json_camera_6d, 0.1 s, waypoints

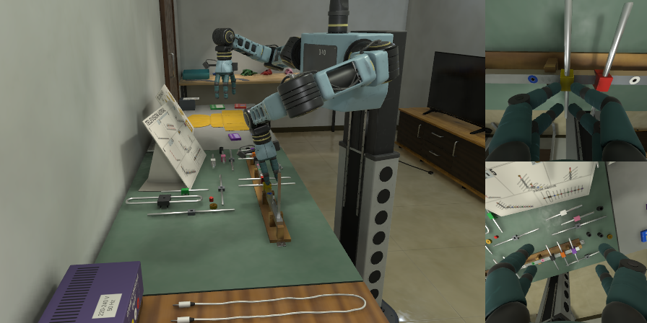R -69 -278 1621, 2 95 32, 26 -32 91, 93, tips 19 -54 131, 19 55 132, -19 55 132, -19 -55 132. L 98 56 1330, 25 91 34, -9 -33 94, 12, tips 19 14 130, 19 -15 130, -19 -11 131, -19 11 131. Base. Camera 579, -1 -94 -33
{"right": {"position": [-0.069, -0.278, 1.621], "rotation": [-0.965, -0.064, 0.256, 0.263, -0.317, 0.912], "gripper": 0.093, "thumb": [0.019, -0.054, 0.131], "index": [0.019, 0.055, 0.132], "middle": [-0.019, 0.055, 0.132], "ring": [-0.019, -0.055, 0.132]}, "left": {"position": [0.098, 0.056, 1.330], "rotation": [-0.965, 0.263, -0.001, -0.090, -0.325, 0.941], "gripper": 0.012, "thumb": [0.019, 0.014, 0.130], "index": [0.019, -0.015, 0.130], "middle": [-0.019, -0.011, 0.131], "ring": [-0.019, 0.011, 0.131]}, "base": [0.000, 0.000, 0.000]}

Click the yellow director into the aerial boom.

{"right": {"position": [-0.079, -0.275, 1.643], "rotation": [-0.811, -0.044, 0.584, 0.569, -0.295, 0.768], "gripper": 0.067, "thumb": [0.019, -0.040, 0.131], "index": [0.019, 0.042, 0.132], "middle": [-0.019, 0.042, 0.132], "ring": [-0.019, -0.042, 0.132]}, "left": {"position": [0.108, 0.028, 1.289], "rotation": [-0.963, 0.271, 0.001, -0.090, -0.324, 0.942], "gripper": 0.053, "thumb": [0.019, 0.035, 0.130], "index": [0.019, -0.034, 0.130], "middle": [-0.019, -0.032, 0.131], "ring": [-0.019, 0.032, 0.131]}, "base": [0.000, 0.000, 0.000]}
